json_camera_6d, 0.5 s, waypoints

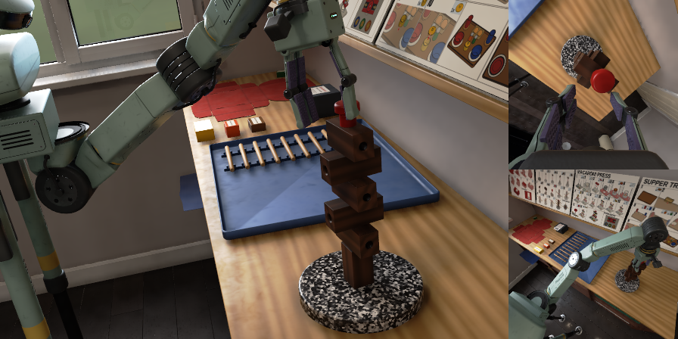R 102 -83 763, 27 93 23, 79 -7 -61, 58. Base. Camera 564, -13 -91 -39
{"arm": {"position": [0.102, -0.083, 0.763], "rotation": [0.556, -0.349, 0.754, 0.786, -0.072, -0.613], "gripper": 0.058}, "base": [0.000, 0.000, 0.000]}

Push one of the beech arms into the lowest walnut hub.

{"arm": {"position": [0.034, -0.080, 0.835], "rotation": [0.539, -0.339, 0.771, 0.808, -0.051, -0.587], "gripper": 0.024}, "base": [0.000, 0.000, 0.000]}
